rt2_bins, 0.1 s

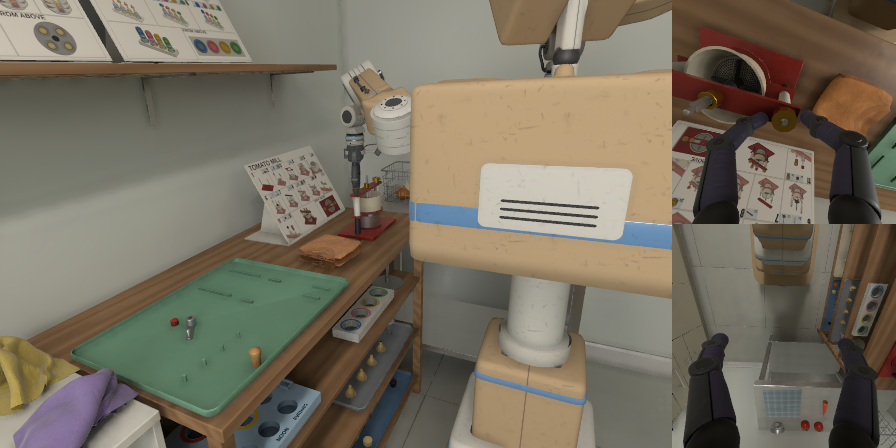R 284 14 329, 0 0 -100, 0 100 0, 126, tips 0 -74 146, 0 74 147. L 447 579 171, 0 0 -100, -94 -33 0, 37, tips 0 27 146, 0 -27 147. Base. Camera -770 -8 518, 83 46 -33, 47 -88 -5

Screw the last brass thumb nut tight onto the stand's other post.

0 128 128 128 128 128 128 0 128 128 128 128 128 128 128 128 128 128 128 128 196 128 123 128 128 133 128 128 128 128
